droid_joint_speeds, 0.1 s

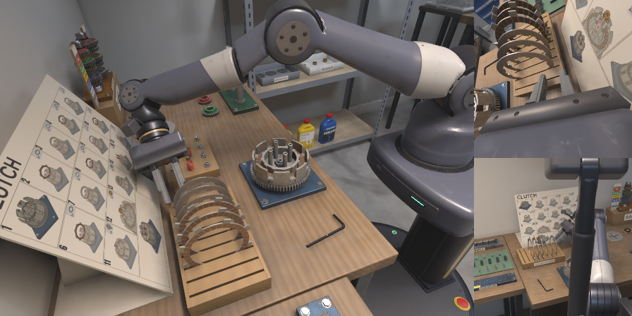R joints 21 76 29 44 100 -109, 662 -63 938, -9 76 -64, 99 0 -13, 27. Torso joints 525. Base. Camera 635 364 1344, -20 -76 -63, -95 31 -8

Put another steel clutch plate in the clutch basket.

[-0.08, -0.10, 0.23, 0.07, -0.18, -0.03, 0.80, 0.000, 0.000, 0.000, 0.00]
